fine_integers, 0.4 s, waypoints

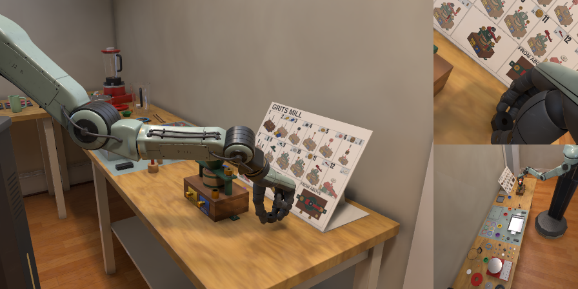R -15 -715 825, -1 -1 -100, 43 -90 0, 27, tips 20 33 148, 31 80 150, 8 79 150, -13 50 69. Base. Camera -849 -451 1327, 94 -13 -33, -14 -99 0
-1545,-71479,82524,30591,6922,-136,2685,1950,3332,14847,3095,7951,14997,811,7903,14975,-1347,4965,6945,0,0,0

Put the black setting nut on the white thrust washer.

2444,-70363,90335,30378,8010,-115,1192,2041,4513,14570,2995,7304,14789,800,7318,14787,-1349,5228,6710,0,0,1
